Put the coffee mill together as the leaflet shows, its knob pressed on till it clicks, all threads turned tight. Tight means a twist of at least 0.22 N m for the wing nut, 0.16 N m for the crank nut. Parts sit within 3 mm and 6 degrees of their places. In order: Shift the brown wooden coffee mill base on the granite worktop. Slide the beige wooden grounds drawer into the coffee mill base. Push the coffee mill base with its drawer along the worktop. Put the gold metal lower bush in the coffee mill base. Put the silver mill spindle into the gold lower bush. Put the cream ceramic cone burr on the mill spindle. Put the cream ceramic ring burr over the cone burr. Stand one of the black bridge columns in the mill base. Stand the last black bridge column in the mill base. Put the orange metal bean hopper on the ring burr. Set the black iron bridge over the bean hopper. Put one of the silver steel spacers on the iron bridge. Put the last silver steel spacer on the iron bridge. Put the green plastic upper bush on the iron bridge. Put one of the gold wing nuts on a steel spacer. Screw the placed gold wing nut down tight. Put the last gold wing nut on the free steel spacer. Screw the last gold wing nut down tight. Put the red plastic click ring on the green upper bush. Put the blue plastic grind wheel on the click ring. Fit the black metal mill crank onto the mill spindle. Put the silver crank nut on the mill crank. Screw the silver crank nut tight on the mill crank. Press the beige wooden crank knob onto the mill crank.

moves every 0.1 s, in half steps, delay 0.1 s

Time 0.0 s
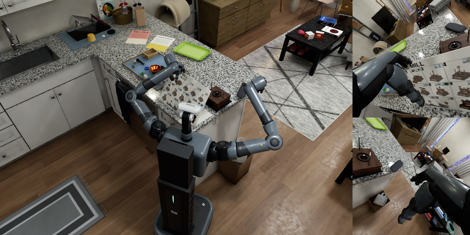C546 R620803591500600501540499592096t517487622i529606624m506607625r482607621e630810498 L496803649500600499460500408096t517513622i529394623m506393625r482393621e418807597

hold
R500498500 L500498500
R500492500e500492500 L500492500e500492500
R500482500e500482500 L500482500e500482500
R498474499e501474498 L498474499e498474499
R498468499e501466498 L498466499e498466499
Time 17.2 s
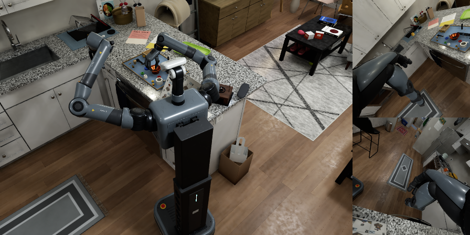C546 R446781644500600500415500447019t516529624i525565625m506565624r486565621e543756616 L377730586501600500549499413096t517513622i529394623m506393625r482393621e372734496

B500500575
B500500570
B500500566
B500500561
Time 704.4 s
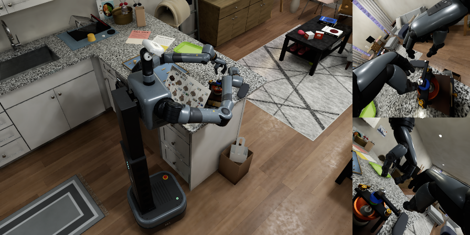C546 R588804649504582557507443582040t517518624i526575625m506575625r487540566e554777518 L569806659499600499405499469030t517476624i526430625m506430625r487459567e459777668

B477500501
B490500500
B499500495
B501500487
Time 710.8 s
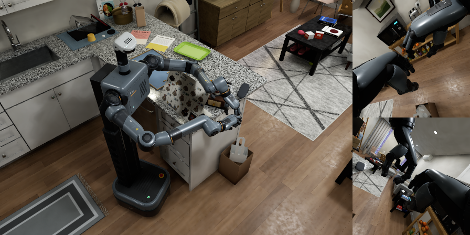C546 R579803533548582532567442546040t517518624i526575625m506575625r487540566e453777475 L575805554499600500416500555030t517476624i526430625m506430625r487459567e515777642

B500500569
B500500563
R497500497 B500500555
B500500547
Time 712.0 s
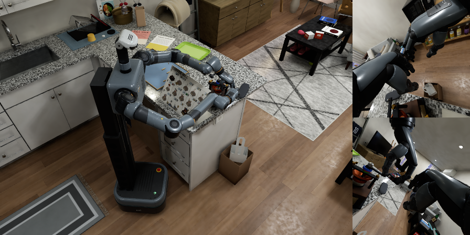C546 R585803590535582546549442565040t517518624i526575625m506575625r487540566e486777498 L575805608499600500403500525030t517476624i526430625m506430625r487459567e487777675

hold
L497478507t500501500i500499500m500499500
L495454516500498500500t500507500i501493500m500493500
L488444534500494500500t500510500i501491500m500491500
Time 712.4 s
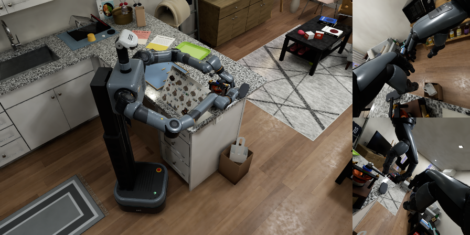C546 R585803590535582546549442565040t517518624i526575625m506575625r487540566e486777497 L575801609500600500403500525031t517477624i526429625m506429625r487459567e488777676

L479444555500492500500t500508500m500492500
L470450576500486500500
L464460589500482500500
L462472595500480503500i500499500
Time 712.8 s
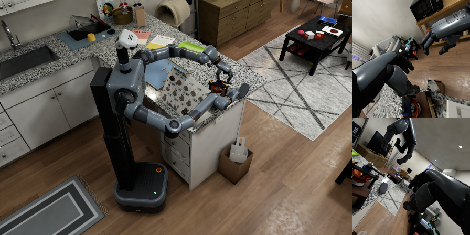C546 R585803590535581546549442565040t517518624i526575625m506575625r487540566e486777497 L570790622500600500401500517048t517486624i526421625m506420625r487459567e483772683

L460480597500480503500
L458486597500482500500e426468556
L455490597500482500500e418460554
L453494596500482503500
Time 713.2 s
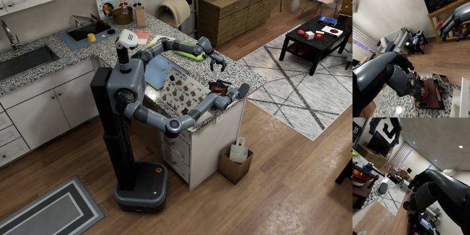C546 R585803590535582546549442565040t517518624i526575625m506575625r487540566e486777498 L561786644500600499400500502049t517486624i527421625m506420625r487459567e469766695

L452498595500484503500
L451500589502484501500
L452500582502486501500e426494522
L449504582502486501500e439548512
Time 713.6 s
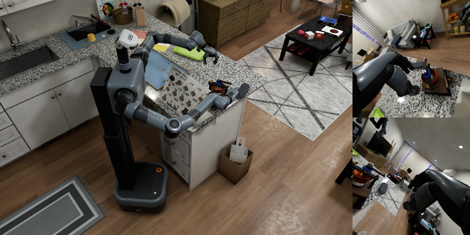C546 R585803590535582546549442565040t517518624i526575625m506575625r487540566e486777498 L550785664500600500401500490049t517486624i527420625m506420625r487459567e449756704

L447510591500484503500
L443512593499482502500
L439514592502484501500
L437512591502484501500
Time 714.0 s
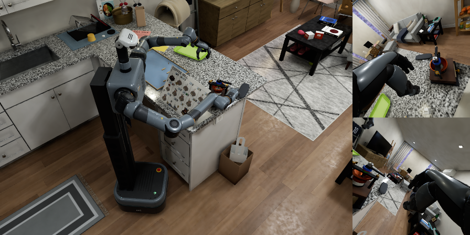C546 R585803590535582546549442565040t517518624i526575625m506575625r487540566e486776498 L539787683500600499402500478049t517486624i527420625m506420625r487459567e435768706

L437514588502484501500
L435516584500484503500
L433518582500482503500
L432522581500482503500
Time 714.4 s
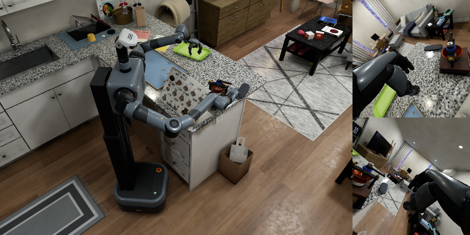C546 R585803590535581546549442565040t517518624i526575625m506575625r487540566e486776498 L525789703500600499406500467049t517486624i527420625m506420625r487459567e421779704

L430522580502484501500
L429522579502484501500
L426524576500484503500
L425524573500484503500
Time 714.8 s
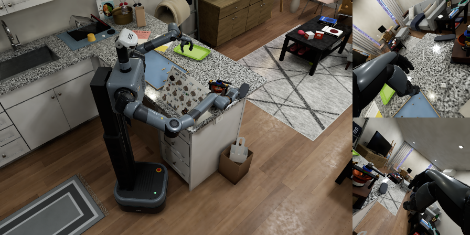C546 R585803590535582546549442565040t517518624i526575625m506575625r487540566e486776498 L509793720500600500411500455049t517486624i527420625m506420625r487459567e409787699

L425524571500486500500
L423526569500486500500e454514478
L422526568502484501500
L420526567502484501500
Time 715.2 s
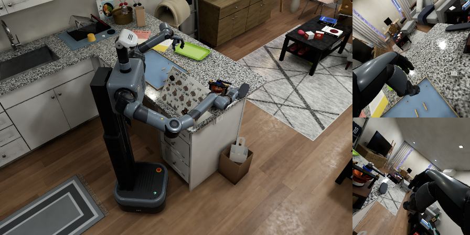C546 R585803590535582546549442565040t517518624i526575625m506575625r487540566e486776498 L492799736500600500416500445049t517486624i527420625m506420625r487459567e399791693

L420526564500484500500
L420528561500484500500
L418528560502484501500
L417530559502486501500
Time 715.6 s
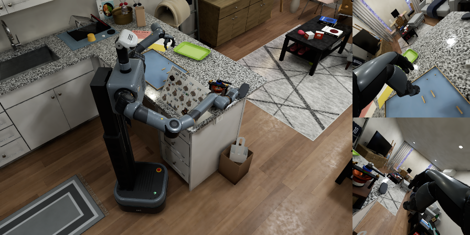C546 R585803590535582546549442565040t517518624i526575625m506575625r487540566e486777498 L474805751500600500424500435049t517486624i527420625m506420625r487459567e391794687

L415532555500486500500
L416532553500484500500
L413534553500484503500
L413536550502484501500
